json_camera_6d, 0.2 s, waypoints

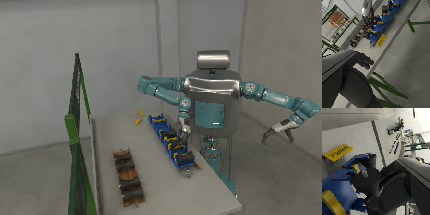R 100 196 1282, -45 87 20, 34 38 -86, 22, tips 16 28 124, 22 64 125, 4 66 125. L 581 175 1128, 5 91 42, 100 -3 -6, 96, tips 15 22 118, 21 -115 119, 5 -115 120. Base. Camera 849, -5 -91 -42
{"right": {"position": [0.100, 0.196, 1.282], "rotation": [0.827, 0.320, 0.462, 0.337, 0.376, -0.863], "gripper": 0.022, "thumb": [0.016, 0.028, 0.124], "index": [0.022, 0.064, 0.125], "middle": [0.004, 0.066, 0.125]}, "left": {"position": [0.581, 0.175, 1.128], "rotation": [0.038, -0.422, 0.906, 0.998, -0.033, -0.057], "gripper": 0.096, "thumb": [0.015, 0.022, 0.118], "index": [0.021, -0.115, 0.119], "middle": [0.005, -0.115, 0.120]}, "base": [0.000, 0.000, 0.000]}

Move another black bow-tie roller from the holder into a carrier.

{"right": {"position": [0.101, 0.204, 1.286], "rotation": [0.824, 0.325, 0.465, 0.339, 0.375, -0.863], "gripper": 0.008, "thumb": [0.017, 0.043, 0.120], "index": [0.021, 0.054, 0.122], "middle": [0.004, 0.060, 0.123]}, "left": {"position": [0.581, 0.175, 1.128], "rotation": [0.038, -0.422, 0.906, 0.998, -0.033, -0.057], "gripper": 0.096, "thumb": [0.016, 0.022, 0.118], "index": [0.021, -0.115, 0.119], "middle": [0.005, -0.115, 0.120]}, "base": [0.000, 0.000, 0.000]}
